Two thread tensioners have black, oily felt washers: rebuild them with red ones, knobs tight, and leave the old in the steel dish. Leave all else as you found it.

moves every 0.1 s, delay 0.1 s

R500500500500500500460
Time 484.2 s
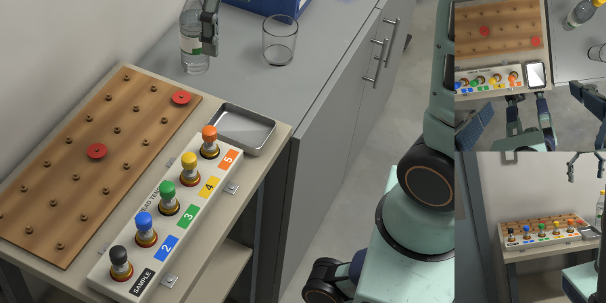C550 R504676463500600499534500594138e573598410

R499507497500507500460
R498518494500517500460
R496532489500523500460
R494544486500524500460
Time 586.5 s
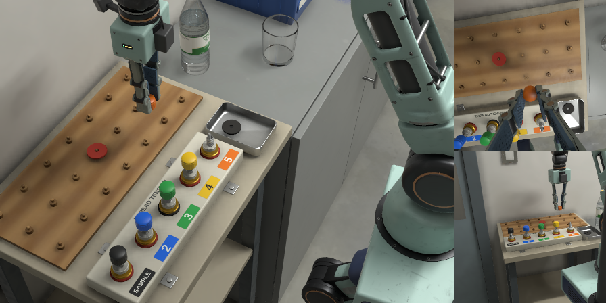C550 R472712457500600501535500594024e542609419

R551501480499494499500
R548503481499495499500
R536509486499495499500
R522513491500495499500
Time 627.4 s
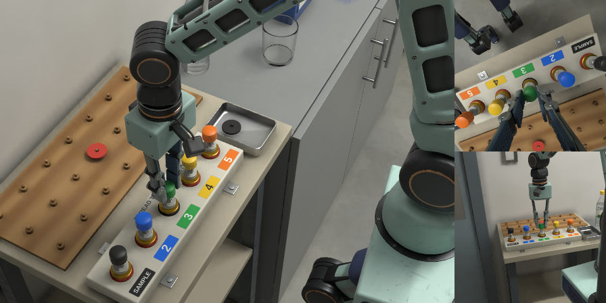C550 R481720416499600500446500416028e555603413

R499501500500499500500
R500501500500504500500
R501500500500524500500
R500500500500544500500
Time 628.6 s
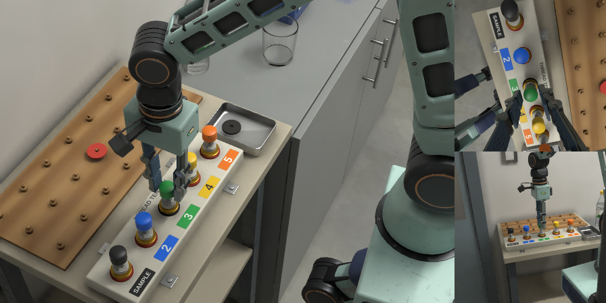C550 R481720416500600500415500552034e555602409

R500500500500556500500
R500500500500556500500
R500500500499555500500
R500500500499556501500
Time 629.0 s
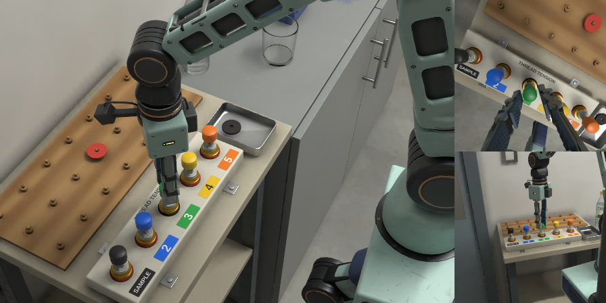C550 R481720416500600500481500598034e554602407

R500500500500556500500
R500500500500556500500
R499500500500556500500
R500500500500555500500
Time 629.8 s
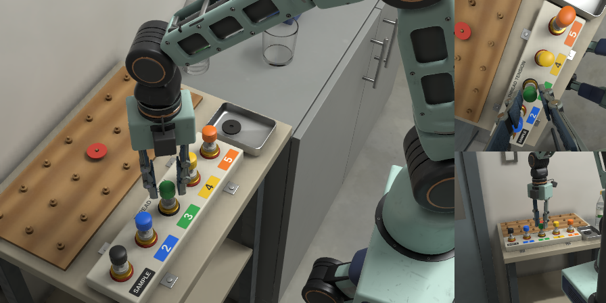C550 R481720416500600500600500509034e554602403

R500500500500556500500
R500500500500556500500
R500500500500556500500
R500500500500553500500
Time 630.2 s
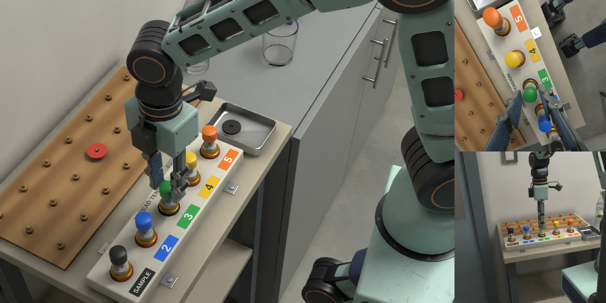C550 R481720416500600500573500432034e554602401

R500500500500536500500
R500500500500517500500
hold
hold
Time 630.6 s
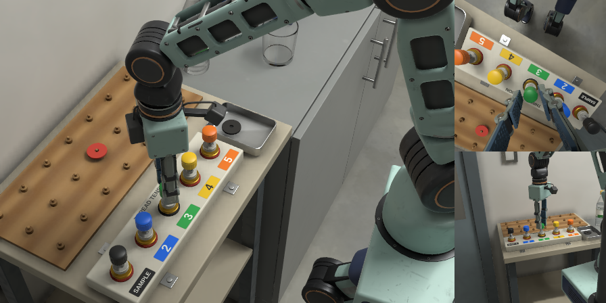C550 R481720416500600500527500404034e553603399

hold
R500500500500500500485
hold
hold
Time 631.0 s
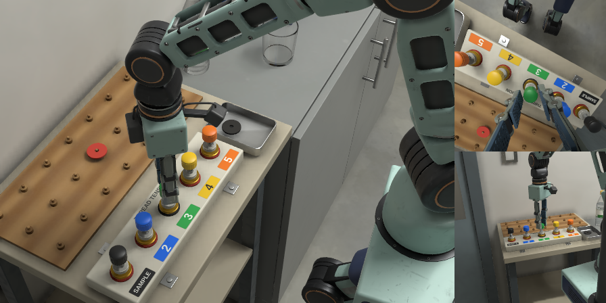C550 R481720416500600500526500403030e553603399

R500500500
hold
R500500500500500500492
R500500500500488500500
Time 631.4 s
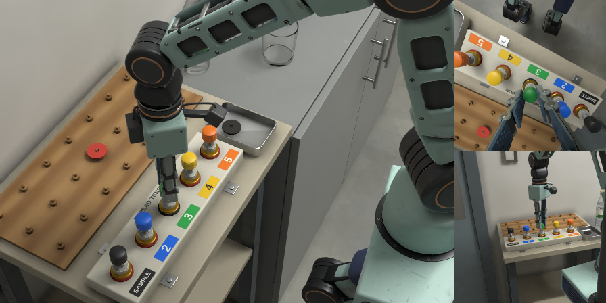C550 R481720416500600500526500403025e553603399

R500500500500467500500
R500500500500453500500
R500500500500449500500
R500500500500448500500
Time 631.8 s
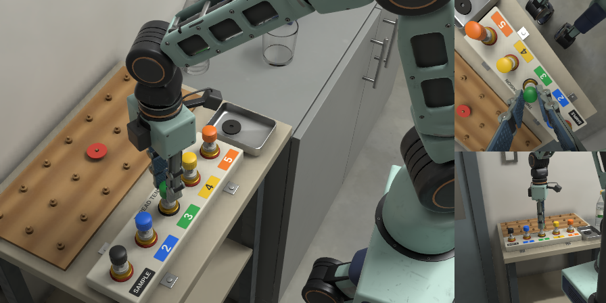C550 R481720416500600500570500428025e553602401

R500500500500447500500
R500500500500447500500
R500500499501447500500
R501500499501448500500
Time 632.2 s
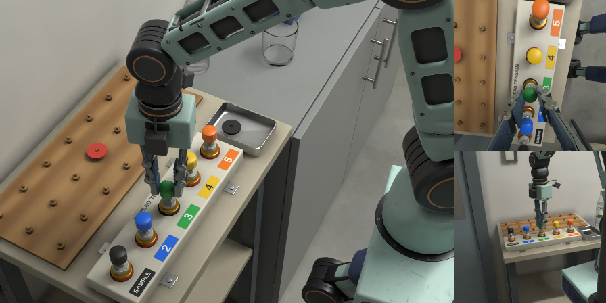C550 R481720416500600500600500498025e554602403

R501500499500447500500
R501500500500448499500
R501500500500448499500
R501500500500448499500
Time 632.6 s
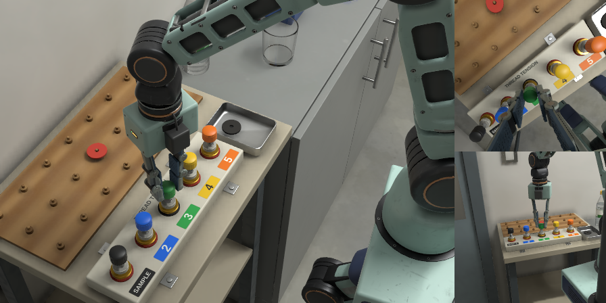C550 R481720416499600500572501570025e554602405

R501500500501447499500
R501500500501448499500
R502500500501448499500
R502500500501448500500
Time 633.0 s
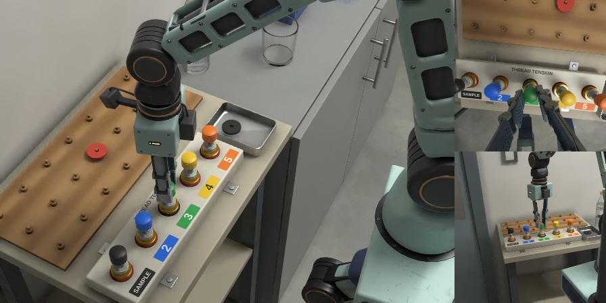C550 R480720416500600499501501600025e554602407

R502500500501448500500
R502500501501447499500
R501500501501448499500
R501500501501448500500
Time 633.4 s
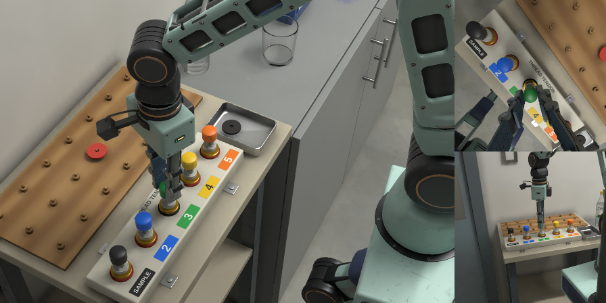C550 R481720415500600500430500571025e555602409

R501500501501448500500
R501500501501448500500
R501500501501447500500
R501500501501447500500
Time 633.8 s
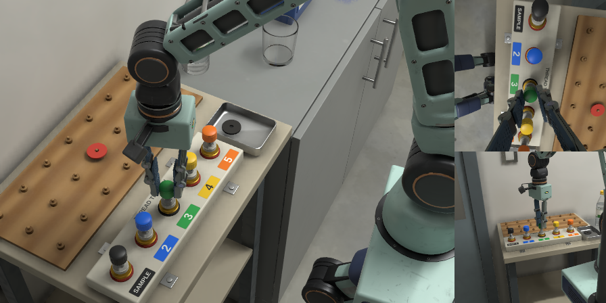C550 R481720415500600500400500501025e555602411

R501500501501448500500
R501500501501448500500
R500500501501448499500
R500500501501460499500
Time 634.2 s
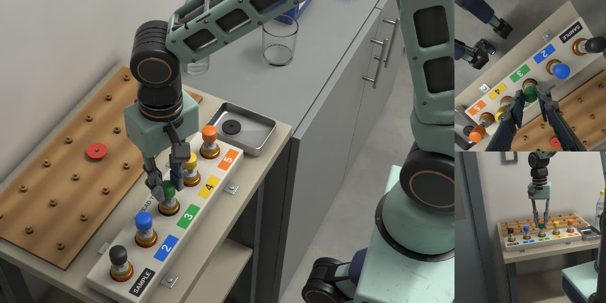C550 R481720415500600500429500430025e556602413

R500500501500480500500
hold
hold
R500500501500501500504
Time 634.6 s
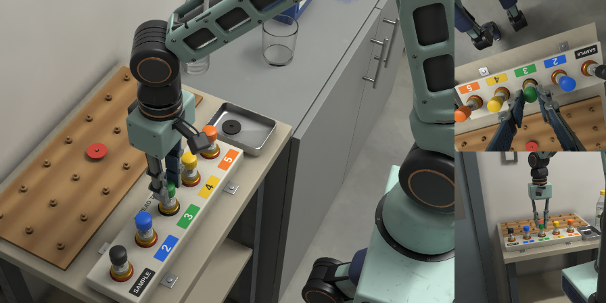C550 R481720415500600500450500413025e555603414

R500500501500501500510
R500500501500500500508
hold
hold
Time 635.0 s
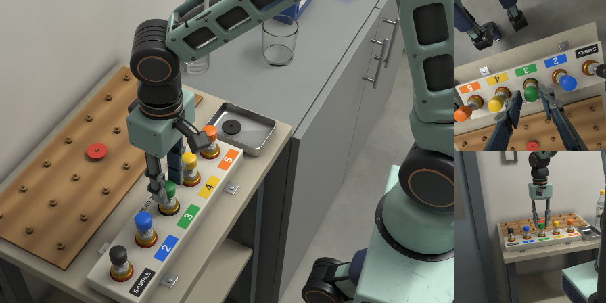C550 R481720416500600500450500413033e556603414

R500500499500513500500
R500500500500535500500
R500500500500550500500
R500500500500555500500
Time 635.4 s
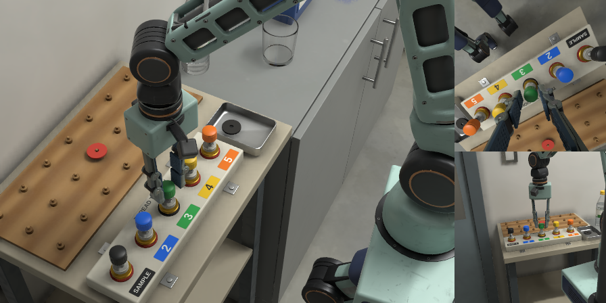C550 R481720416500600500424500435033e555603414

R500500500500556500500
R500500500500556500500
R500500500500556500500
R500500500500557500500
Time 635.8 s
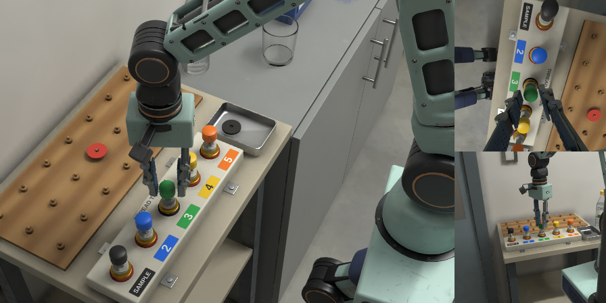C550 R481720416500600500401500513033e555602411

R500500500499556501500
R500500500499555501500
R500500500500555500500
R500500500500556500500
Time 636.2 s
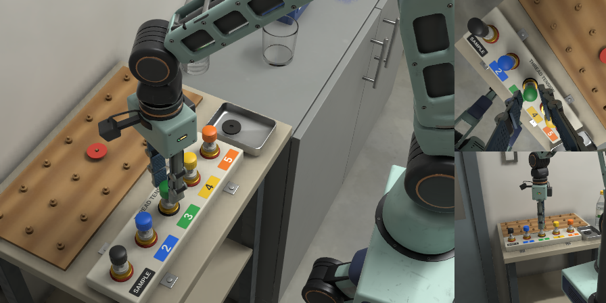C550 R481720416500600500443500582033e555602409

R500500500500556500500
R500500500499555500500
R500500500499555500500
R500500500500556500500
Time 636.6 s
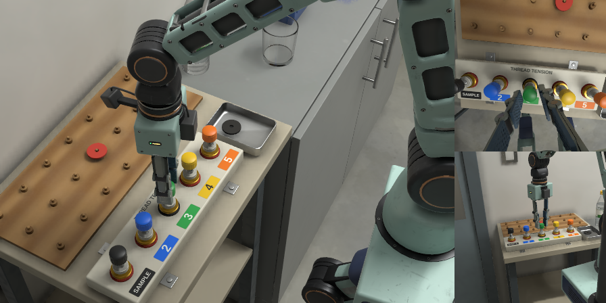C550 R481720416500600500523500597033e554602407

R500500500500556500500
R500501500500556500500
R500500500500555501500
R500500500500556501500
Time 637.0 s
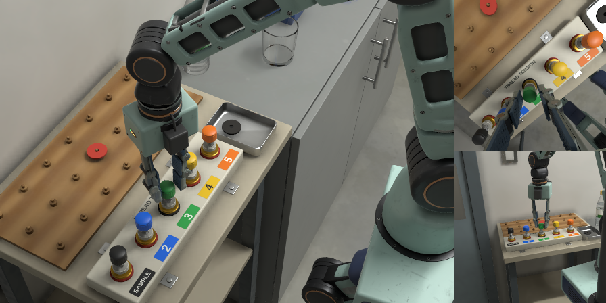C550 R481720416500600500588500548033e554602405

R500500500499556500500
R500500500499556500500
R500500500500555500500
R500500500500556500500e499500491
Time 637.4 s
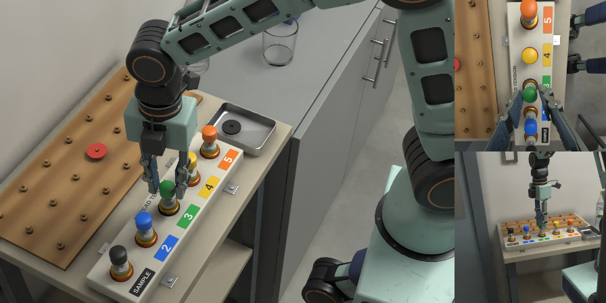C550 R481720416500600500594500467033e554602403

R500500500500556501500
R500500499500556501500
R500500500500545500500
R500500500500525500500
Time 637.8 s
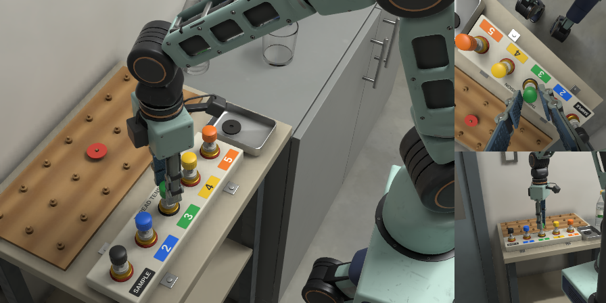C550 R481720416500600500540500408033e554602399

R500500500500510500500
R500500500500503500500
hold
R500500500
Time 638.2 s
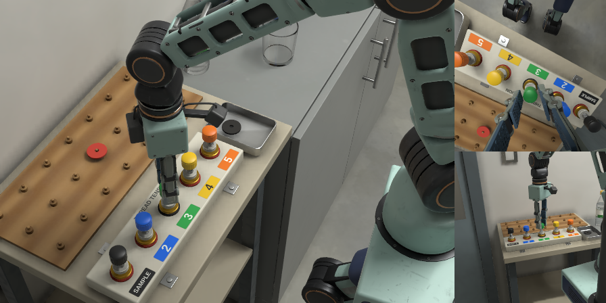C550 R481720416500600500525500403033e553603399

R500500500500499500485
hold
R500500500
hold
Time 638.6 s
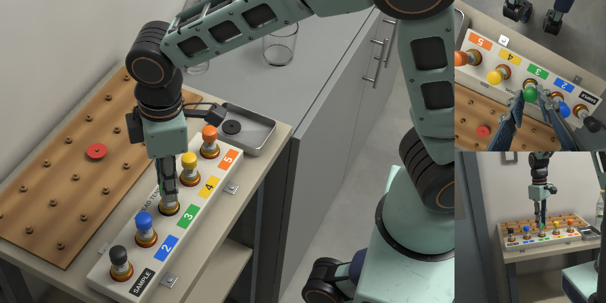C550 R481720416500600500526500404026e553603399

hold
hold
R500500500500489500500
R500500500500468500500
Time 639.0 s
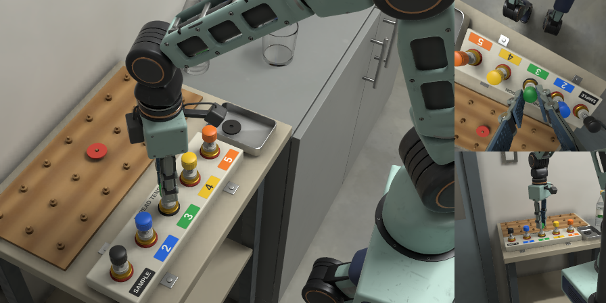C550 R481720416500600500528500404025e553603399

R500500500500453500500
R500500500500448500500
R500500500500447500500
R500500500501448500500
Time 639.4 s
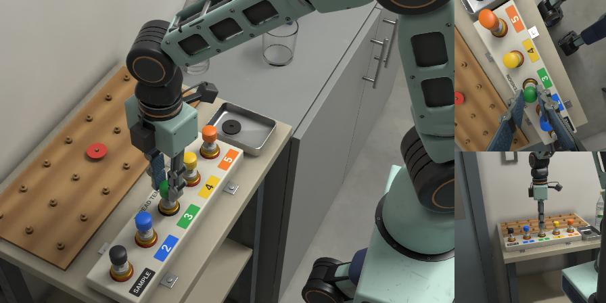C550 R481720416500600500582500443025e554602401

R500500500501447500500
R501500500500448500500
R501500500500447500500
R501500500501448500500
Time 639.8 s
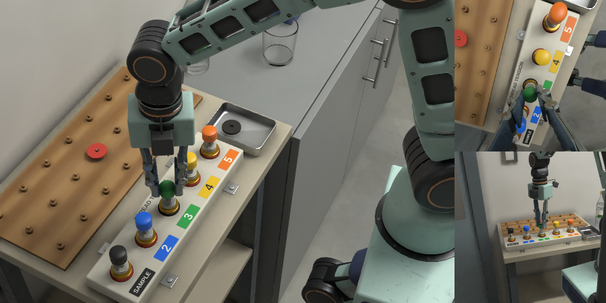C550 R481720416500600500598500518025e554602403

R501500500501448500500
R501500500500448499500
R501500500500448499500
R501500500501448499500
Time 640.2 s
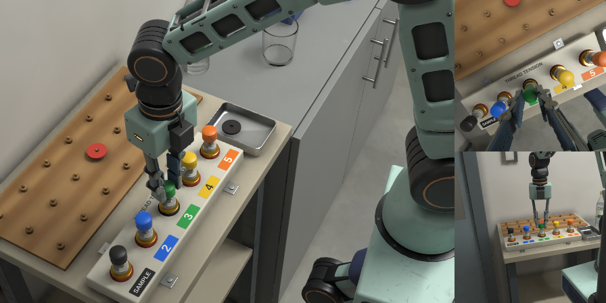C550 R481720416500600499556501583025e554602405

R501500500501448499500
R501500500501448499500
R501500500501447500504
R501500500501447500500
